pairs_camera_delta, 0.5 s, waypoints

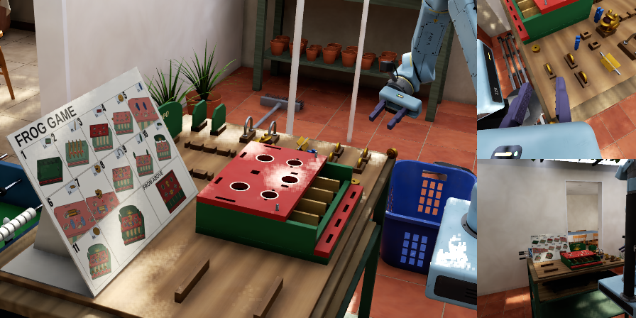R 333 -102 1715, -64 67 -37, -74 -41 53, 40. Camera 730, 5 -91 -42

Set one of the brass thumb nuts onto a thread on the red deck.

position x=+68 y=+20 z=+81 rotation rx=-18.9 ry=-4.0 rz=+10.3
